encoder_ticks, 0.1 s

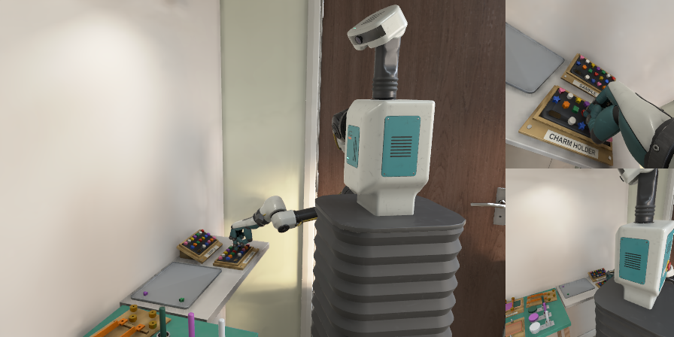R joints -24 26 107 -11 -42 56, 362 -388 861, 24 -2 -97, 86 -47 22, 0, tips 21 44 80, 18 46 124, 6 44 75, -10 40 66, -22 39 59. Torso joints 453. Base. Camera 451 1013 1445, -11 -98 -19, -99 11 0
1773,2346,3269,1920,1574,2681,0,21,44,80,18,46,124,6,44,75,-10,40,66,-22,39,59,453,0,0,2048

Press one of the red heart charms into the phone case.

1779,2339,3257,1930,1565,2669,0,21,44,80,17,49,125,6,44,75,-10,40,67,-22,39,59,453,0,0,2048
